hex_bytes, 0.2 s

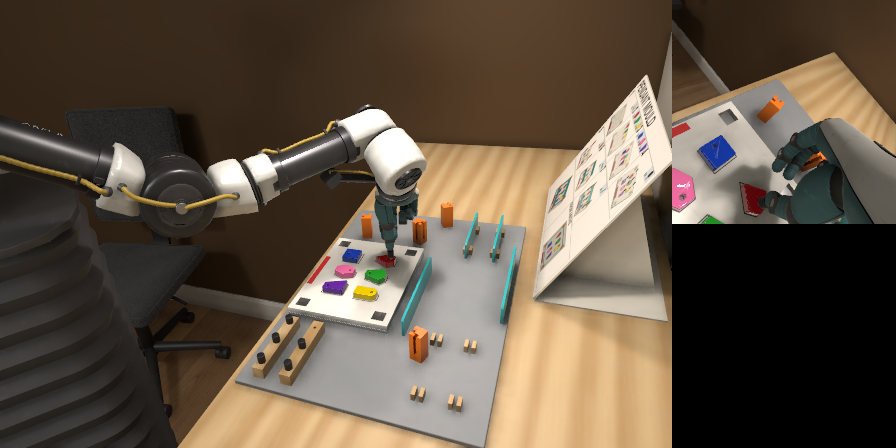R 48 488 796, 0 100 0, 5 0 100, 19, tips 15 30 125, 23 64 125, 6 64 125, -10 40 66, -21 39 60. Base. Camera 559, -5 49 87, 99 10 0

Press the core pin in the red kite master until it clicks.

80D7FC85B8037F8800CDA800800800800800800800800800800800800800800800800800800
